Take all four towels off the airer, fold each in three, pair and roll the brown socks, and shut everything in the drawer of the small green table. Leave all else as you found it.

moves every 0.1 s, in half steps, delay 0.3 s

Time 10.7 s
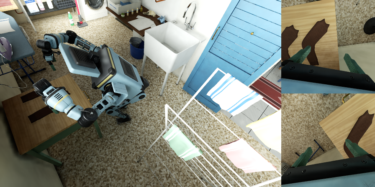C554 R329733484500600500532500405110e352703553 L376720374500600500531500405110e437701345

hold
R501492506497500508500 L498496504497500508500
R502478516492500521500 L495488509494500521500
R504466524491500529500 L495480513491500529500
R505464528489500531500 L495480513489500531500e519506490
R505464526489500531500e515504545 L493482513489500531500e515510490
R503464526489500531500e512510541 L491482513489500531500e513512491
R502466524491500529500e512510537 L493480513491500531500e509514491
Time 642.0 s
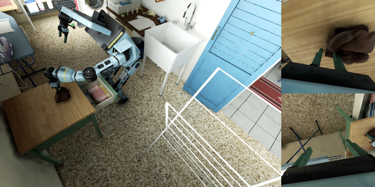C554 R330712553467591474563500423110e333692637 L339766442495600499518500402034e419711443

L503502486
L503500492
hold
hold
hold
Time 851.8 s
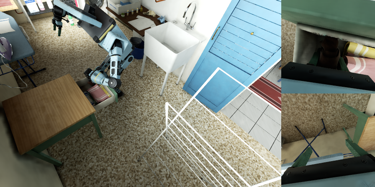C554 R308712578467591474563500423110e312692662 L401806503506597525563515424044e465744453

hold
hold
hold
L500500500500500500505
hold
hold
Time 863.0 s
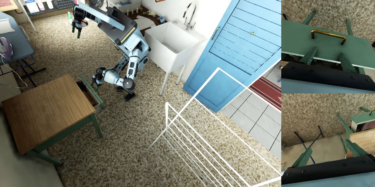C554 R355712576467591474563500423110e358692660 L407785464459584466563500423075e498736445

L478500482496500504500
L478500484496500504500
L480500484496500504500
L478500482496502504500
L478500482496502504500
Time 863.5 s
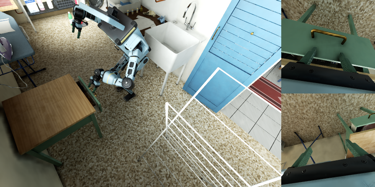C554 R355712576467591473563500423110e358692660 L402785460455582463564500423075e495735445

L480500484
L487500489498500502500
hold
hold
hold
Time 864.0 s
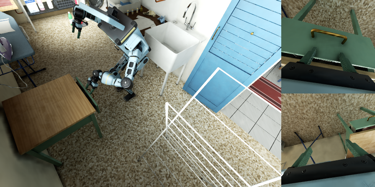C554 R355712576467591474563500423110e358692660 L397785455453579461563500423075e493735446

hold
L496500496
L493500495
L491500493
L491500493
L491500493
L491500493
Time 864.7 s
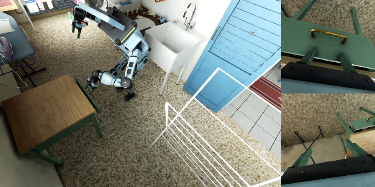C554 R355712576467591474563500423110e358692660 L396785455453579461564500423075e493735446

L491500493
L491500493
L491500495
L491500495
L491500495
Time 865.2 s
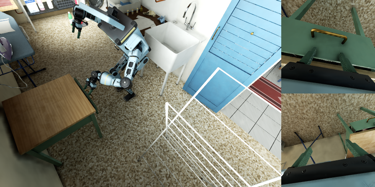C554 R355712576467591474563500423110e358692660 L393785453453579461564500423075e491735446

L491500493
L491500493
L491502493
L493502495
L493502495
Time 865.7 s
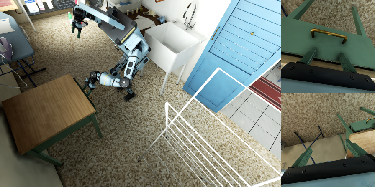C554 R355712576467591474563500423110e358692660 L392784451453579461564500423075e490735446

L491500493
L491500493e494492497
L491502493
L491502493
L491502495
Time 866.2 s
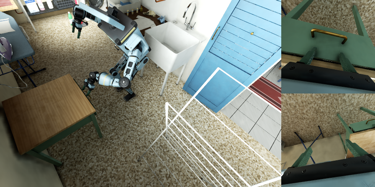C554 R355712576467591474563500423110e358692660 L390784450453579461564500423075e489735447

L493500495
L493500493
L491500493
L491500493
L500500500500500500500
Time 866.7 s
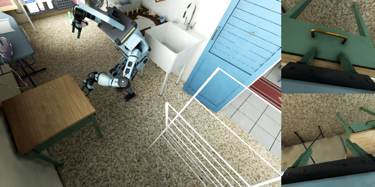C554 R355712576467591474563500423110e358692660 L388785449453579461564500423075e487734447

hold
hold
hold
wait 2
L502502502498502500507
L517496512
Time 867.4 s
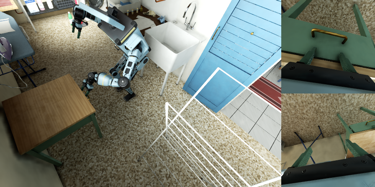C554 R355712576467591474563500423110e358692660 L387784448453579461564500423075e487734447

L533490527500502500509
L540486532
L540484532500500500503
L535476527502500498500
L532470521504500496500
L532466517505500493500e513478487
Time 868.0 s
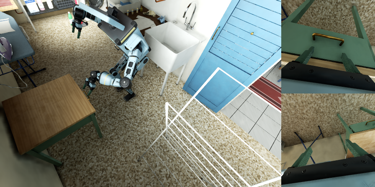C554 R355712576467591473563500423110e358692660 L393783453452579461563500422090e491734446

L532466519505500493505e511478487
L530464517503500494500e509482489
L530464519505500493500e509484491
L530464517505500493500e511482489
L530464517505500493505
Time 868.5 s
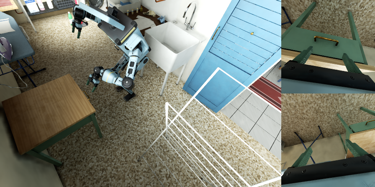C554 R355712576467591473563500423110e358692660 L403775459455581464563500422098e496731443

L530464519505500493500
L532464517506498495500
L532466517504498496500
L530464519503500494505
L530464519505500493500
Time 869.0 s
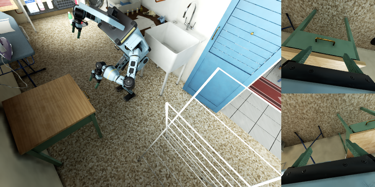C554 R355712576467591474563500423110e358692660 L411765464460586467562500422103e498726441

L532464517505500493500
L532464517505500493500
L528468517505500493500
L517480510
L506492503
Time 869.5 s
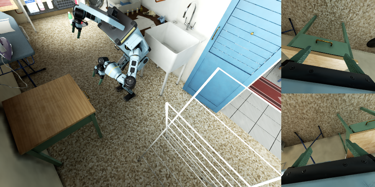C554 R355712576467591473563500423110e358692660 L420755468464589471563500422108e500723439

hold
hold
hold
hold
hold
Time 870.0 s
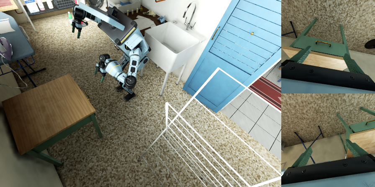C554 R355712576467591474563500423110e358692660 L424750471467590473563500422108e500721438

hold
hold
hold
hold
hold
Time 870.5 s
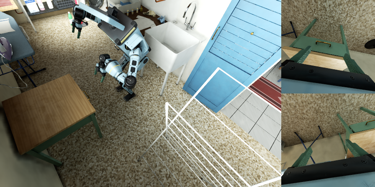C554 R355712576467591474563500423110e358692660 L424750471467590473563500422108e500721438

done
